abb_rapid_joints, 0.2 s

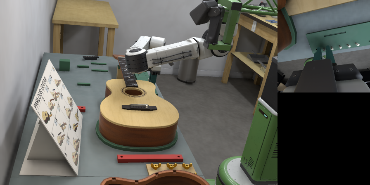R joints -10 75 99 122 -72 -91 -113, 530 -267 912, 0 0 -100, 0 -100 0, 18. Torso joints 446. Base. Camera 969 1390 1624, -20 -89 -41, -98 16 12
MoveAbsJ [-9.7,74.5,98.8,122.1,-72.2,-90.9,-113.4], vmax, fine, tool0;
g_MoveTo 18.0;
Set_torso [445.8];
Set_base [0.0,0.0,0.0];

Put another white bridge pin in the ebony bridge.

MoveAbsJ [-9.9,73.7,99.9,121.6,-70.9,-90.4,-113.0], vmax, fine, tool0;
